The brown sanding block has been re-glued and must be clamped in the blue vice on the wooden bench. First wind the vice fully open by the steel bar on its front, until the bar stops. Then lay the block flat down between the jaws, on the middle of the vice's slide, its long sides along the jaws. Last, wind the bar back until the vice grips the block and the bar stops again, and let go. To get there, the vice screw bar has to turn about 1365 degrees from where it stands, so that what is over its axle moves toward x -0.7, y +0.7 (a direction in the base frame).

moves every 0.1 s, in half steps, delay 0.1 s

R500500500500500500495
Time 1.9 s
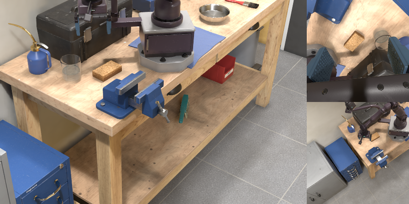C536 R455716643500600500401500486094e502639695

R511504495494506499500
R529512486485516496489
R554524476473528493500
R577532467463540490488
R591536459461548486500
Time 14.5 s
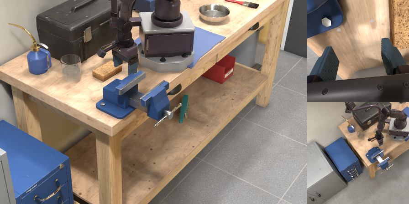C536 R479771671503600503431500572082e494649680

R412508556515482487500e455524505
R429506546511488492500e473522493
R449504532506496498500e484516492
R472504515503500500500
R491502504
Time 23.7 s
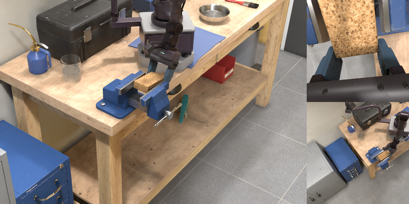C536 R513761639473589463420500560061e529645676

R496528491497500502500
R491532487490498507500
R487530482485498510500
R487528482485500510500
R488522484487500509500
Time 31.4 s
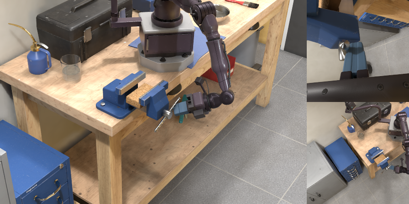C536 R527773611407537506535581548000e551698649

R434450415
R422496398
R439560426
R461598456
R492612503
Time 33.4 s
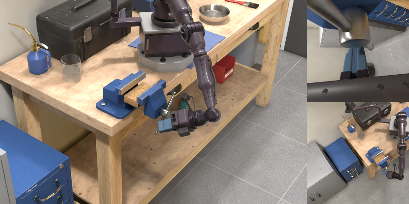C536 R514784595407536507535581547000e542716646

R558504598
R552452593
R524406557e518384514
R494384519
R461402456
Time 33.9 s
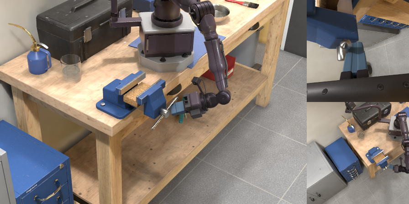C536 R524774613407537506535581548000e549698648

R436438418
R428494404
R435554416
R462596454
R485616496
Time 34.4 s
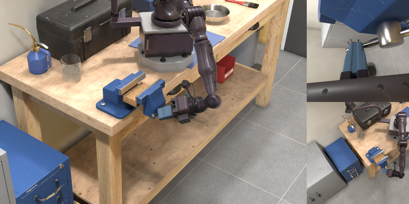C536 R512771594407537508536580547000e541701646

R516606540
R542582576
R556532595
R559480603
R538428576
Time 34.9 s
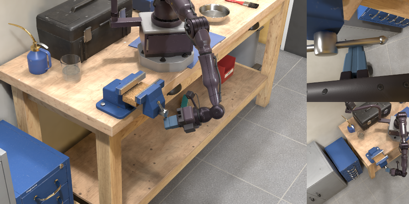C536 R520786607407536505534581547000e546712647

R512392543e507384517
R476392483
R448418434
R431466407
R427522405
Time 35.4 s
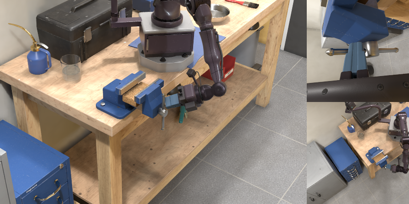C536 R517764605408538506536580547000e545689649

R449578436
R472608471
R503612518
R529598558
R550556587
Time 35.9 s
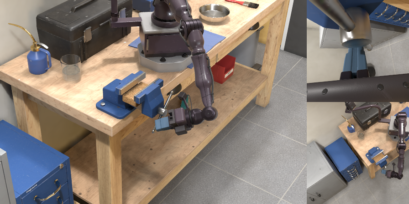C536 R511783597407535507534582547000e541713645

R560512604
R548454591
R528408566
R495394521
R463398455
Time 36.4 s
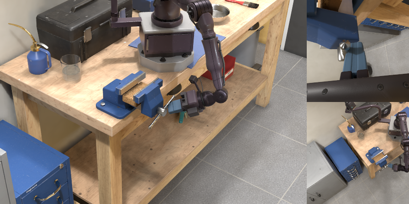C536 R521771614407538506536580548000e546691649

R438442421
R422486398
R437552419
R458594449
R487612495
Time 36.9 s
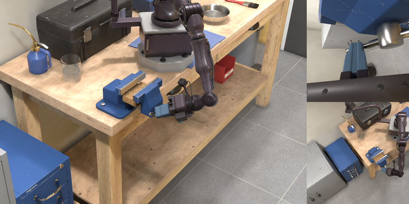C536 R509771596407537508536581547000e539698645

R514610537
R541576574e537520510
R560540600
R556484598
R541434581
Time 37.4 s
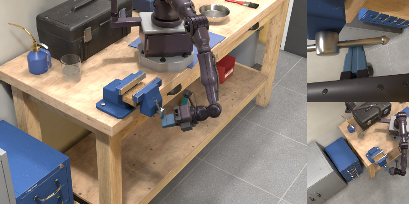C536 R517786608407536505534582547000e545709646

R516410550
R494410512
R480432480
R475452471
R479472474
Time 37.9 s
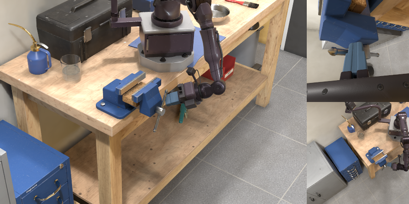C536 R518766613407537506535581547000e545687649

R482484478
R484488482
R486490481
R484490482
hold
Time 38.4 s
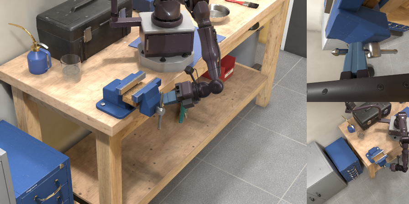C536 R516764610408538508537580548000e543686649

hold
R506490498
R526484509498498504510
R551464510498498504509
R573450509500498500540
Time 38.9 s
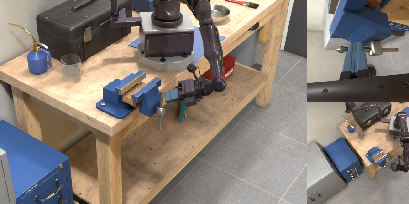C536 R520761611407536508535581547009e544685650

R570438526500498500540
R557440548500500500540
R541452547500500500540
R527468537500500500540
R514484522500500500525
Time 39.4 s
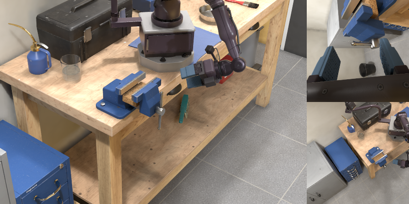C536 R535747620407537506535581547080e550674657

hold
R500500500
hold
hold
hold
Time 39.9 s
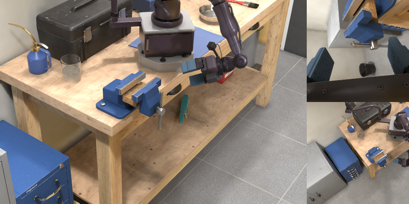C536 R536745622407537506535581547094e551671658

hold
hold
hold
hold
hold
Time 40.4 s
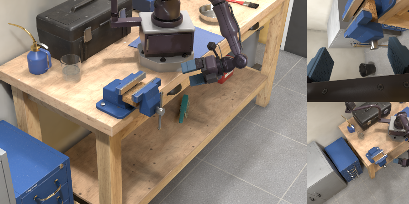C536 R536746622407536506535581547094e551671658

hold
hold
hold
hold
hold
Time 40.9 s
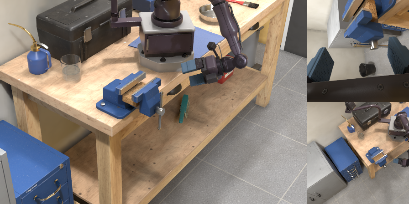C536 R536746622407536506535581547094e551671658

hold
hold
hold
hold
hold
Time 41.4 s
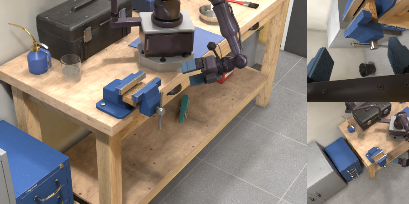C536 R536746622407536506535581547094e551671658

done
